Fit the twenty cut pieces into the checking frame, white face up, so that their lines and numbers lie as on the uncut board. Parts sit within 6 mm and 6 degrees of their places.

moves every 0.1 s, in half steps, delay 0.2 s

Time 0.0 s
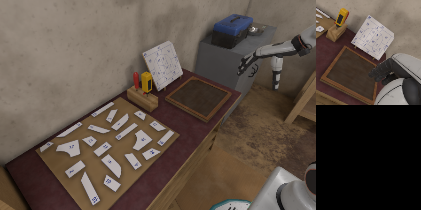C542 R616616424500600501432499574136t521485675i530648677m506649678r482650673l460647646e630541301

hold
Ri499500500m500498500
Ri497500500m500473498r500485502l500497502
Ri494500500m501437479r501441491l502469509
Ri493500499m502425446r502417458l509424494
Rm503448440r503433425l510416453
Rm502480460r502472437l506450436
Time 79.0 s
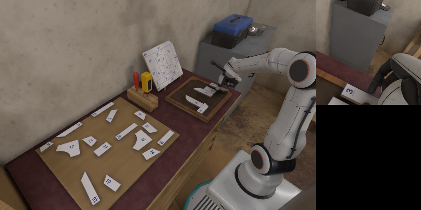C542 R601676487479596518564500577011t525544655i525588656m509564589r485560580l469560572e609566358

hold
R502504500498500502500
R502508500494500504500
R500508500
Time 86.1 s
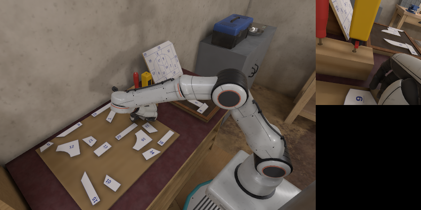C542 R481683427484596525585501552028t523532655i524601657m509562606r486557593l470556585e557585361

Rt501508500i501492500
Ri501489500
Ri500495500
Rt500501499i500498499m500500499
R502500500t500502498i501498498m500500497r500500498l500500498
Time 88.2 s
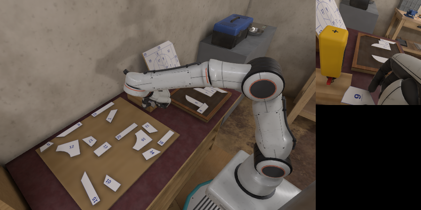C542 R499661429483595524584502554018t525539655i524593657m509563593r486560583l469558576e578572357

R592516563500492498500
R585518572502492498500t501515494i503484493m500501498l500500499
R581520576502492500500
R581520576502492500500t500516494r499501498l500500499
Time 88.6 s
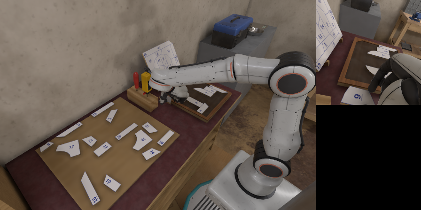C542 R520662440481596523580501560018t525539655i524593657m509563591r486560581l469559574e593567354

R585520572502492498500
R587518570502494498500
R587518568504494500500
R588520564504492500500
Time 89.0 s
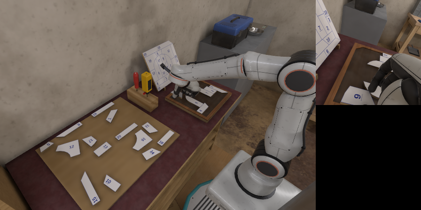C542 R537667456480596521576501565018t525539655i524593657m509564590r485561580l469559573e599566355

R588524562502492498500
R582526558502492498500
R563530543
R540528525504498500500
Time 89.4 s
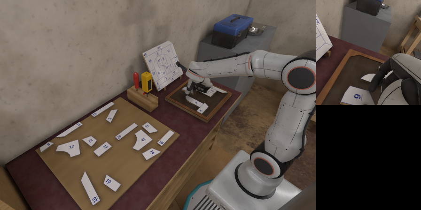C542 R555671471478595520571501570018t525539655i524593657m509564590r485561580l469559573e603566355

R519516511
hold
R500500500
hold
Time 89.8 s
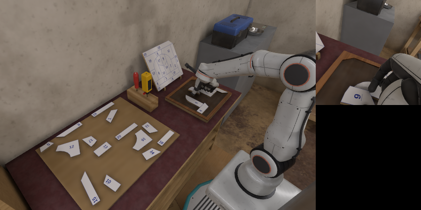C542 R565677477477595520569501572018t525539655i524593657m509564590r485561580l469559573e603566358

R500500500500502498500
R500500498502510498500
R498502496504518496500
R498506494504516496500
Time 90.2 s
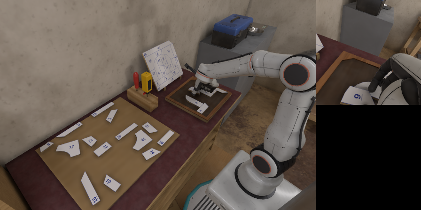C542 R565677477478595521570500572018t525539655i524593657m509564590r485561580l469559573e603566358

R500506496502512498500
R502506498
R502506500
R502506498
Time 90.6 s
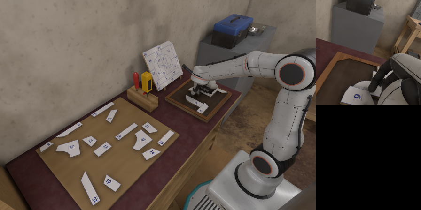C542 R565678477482595526577497564018t525539655i524593657m509564590r485561580l469559573e601567360

R500506498500500498500
R500506498504500494500
R500504500509500491500
R500502500507500492500
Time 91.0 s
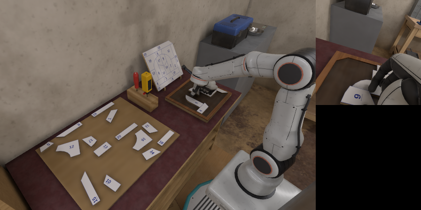C542 R565679477483595526577497563018t525539655i524593657m509564590r485561580l469559573e600567361

Rt499512495i502488494m500500499
R502500500t500504499i501496499
R502500500502500500500t500499500i500501500m500500501
Rt500498500m500500501
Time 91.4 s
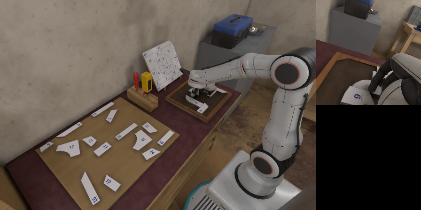C542 R565680477487595530577490563018t525539655i524593657m509564590r485561580l469559573e599567362

Rt500497500i500503500
Ri499504500m500499505r500499502l501498503
Rt499498499m500498509r500499505l500499505
Ri500501499m500498510r501495507l501496506
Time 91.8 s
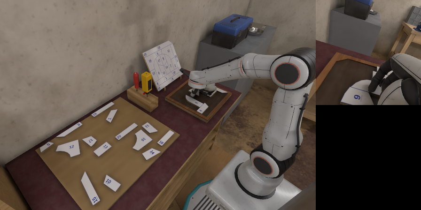C542 R565680477487594531577490563020t525537655i524595657m509564590r485561580l469559573e599567362

Rt499500500m500500508r500498508l501498507
Rm500500505r500499506l501499506
Rm500500503r500501505
Rm500500502r500500503l501500502
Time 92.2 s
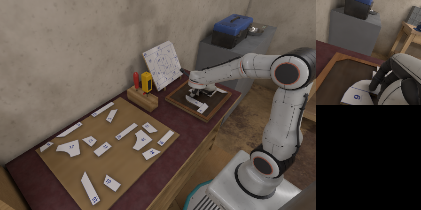C542 R565680477487594531577490563022t524536655i524597656m509562602r486557588l469555580e599567362

Rr500500502
hold
Rr500500501
R500500498
hold
R500500498
hold
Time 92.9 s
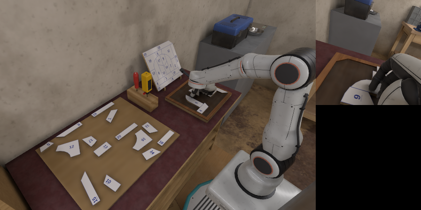C542 R565680477487594531577490563022t524536655i524597656m509562605r486557593l470555584e599567362

hold
R495482492
R485466481
R465460457498498500500
R446466436494496498500
R435474423494494498500t500501500i500499500
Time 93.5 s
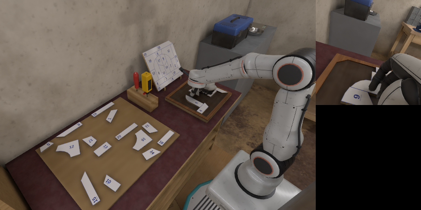C542 R563676475487594531577490563022t524536655i524597656m509562605r486557593l470555584e600567359

R432484419494494498500
R434492419492494499500
R432494419492492499500
R432494417492492497500
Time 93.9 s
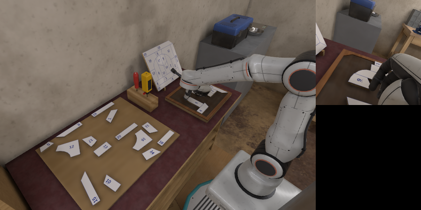C542 R551671459488595528575490565021t524537655i524597656m509562605r486557593l470555584e602566353

R432494415492494497500
R432494417492494499500
R432494417492492499500
R434494415490492499500
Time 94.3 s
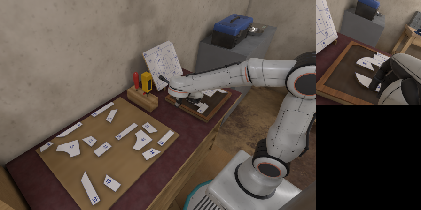C542 R536669441489597524572491569021t524537655i524596656m509562605r486557593l470555584e601565351

R434492415490494499500
R434492417492494499500
R434492415492492497500
R434494415492492497500
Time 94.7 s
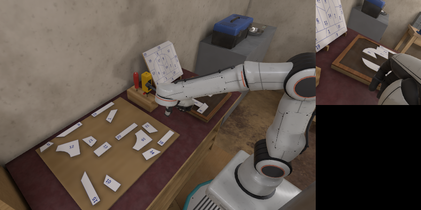C542 R522668422490598519569493572021t524537655i524596656m509562605r486557593l470555584e597566350

R434496415492494499500
R436498415492494499500
R436498415492494497500
R436500413492492497500
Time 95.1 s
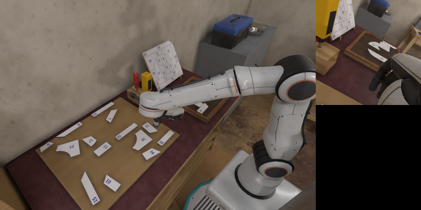C542 R507666403491599515565495576021t524537655i524596656m509562605r486557593l470555584e590567348

R436504413492492499500
R434508413492494499500
R434510413492494499500
R436512413492492497500
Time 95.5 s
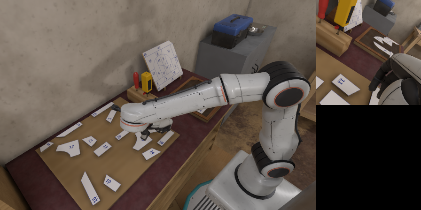C542 R494666384493599510561496579021t524537655i524596656m509562605r486557593l470555584e579570345

R438514415494492498500
R438516415494494500500
R438518415492494499500
R438522415492494499500
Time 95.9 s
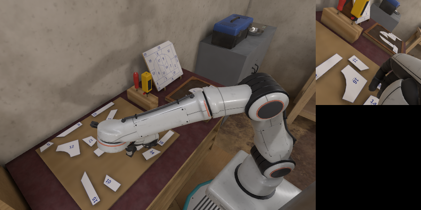C542 R480669365495600506558498582021t524537655i524596656m509562605r486557593l470555584e567577340

R438526415494494498500
R440530417494494498500
R443532424494494500500
R456532441
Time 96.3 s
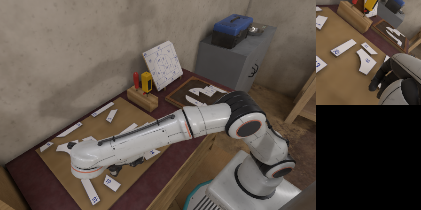C542 R467673346498600502555499584021t524537655i524596656m509562605r486557594l470555584e553587333

R473528462
R489516483
hold
hold
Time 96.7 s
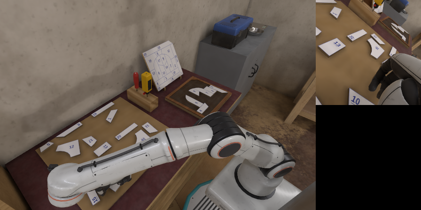C542 R457680333499600501553500585021t524537655i524596656m509562605r486557594l470555584e544598327

hold
hold
hold
R500498502
